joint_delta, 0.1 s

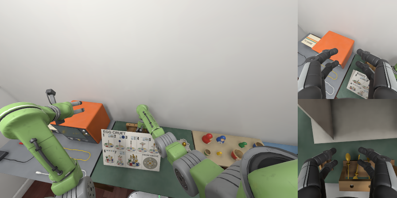R joints -17 32 12 43 50 -125 -11, 524 -35 882, -26 3 -96, 30 95 -5, 54, tips 18 -35 147, 18 36 147, -18 35 147, -18 -35 147. L joints 21 -25 81 99 59 -133 133, 506 319 1303, 76 12 -64, 15 -99 0, 46, tips 18 31 146, 18 -32 146, -18 -31 147, -18 31 146. Torso joints 835. Base. Camera 115 -12 1686, 72 -11 -69, -16 -99 0

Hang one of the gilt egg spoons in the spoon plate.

R501531451471455575451481t500508500i500490500m500491500r500509500 L500501500500500500500499i500500500m500500500r500500500 B500500500
